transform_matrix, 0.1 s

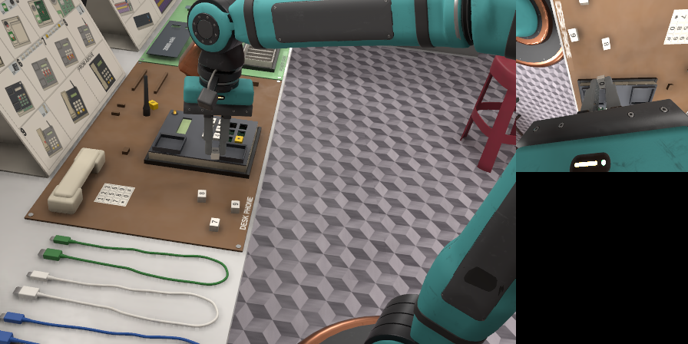R 472 -28 73, 0 1 -100, 86 52 0, 13. Camera 49 745 635, 33 -75 -57, -89 -45 8
matrix: -0.516 0.856 -0.001 0.472 0.856 0.516 0.011 -0.028 0.010 0.005 -1.000 0.073; gripper: 0.013

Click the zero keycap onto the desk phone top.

matrix: -0.440 0.898 -0.006 0.479 0.898 0.440 0.000 -0.087 0.002 -0.005 -1.000 0.073; gripper: 0.000
